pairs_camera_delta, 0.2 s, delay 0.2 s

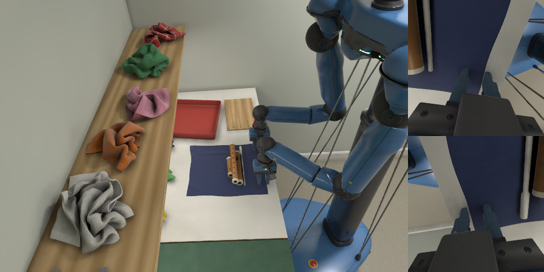R 272 61 1484, 8 73 68, -100 5 6, 28. L 266 201 1334, 8 73 68, 100 -5 -6, 28. Base. Camera 1855, -8 -73 -68

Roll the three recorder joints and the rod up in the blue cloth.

R: position x=-4 y=+5 z=+5 | L: position x=-3 y=+5 z=+5
